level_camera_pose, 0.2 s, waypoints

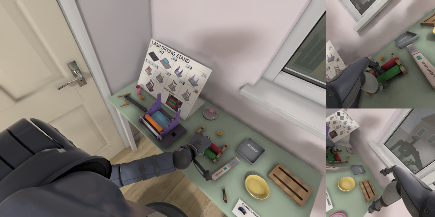R 454 475 20, 8 94 33, 21 -34 92, 96, tips 15 -12 123, 24 105 125, 7 107 126, -10 40 65, -21 39 60. L 191 681 301, 24 94 24, -66 34 -67, 21, tips 15 -29 125, 24 -64 126, 6 -66 125, -10 -40 66, -21 -39 59. Base. Head 33 51. Camera 703, 0 78 62, 100 0 0
R614619255508594533521466592096t500500500i500500500m500500500r500500500l500500500 L548670325524594524434534433021t500500500i500500500m500500500r500500500l500500500 B500500500 E500500

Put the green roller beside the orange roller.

Ri500501500l501500500 L548670325524594524434534433006t500502500i499499500m500505500l500499500 E499500
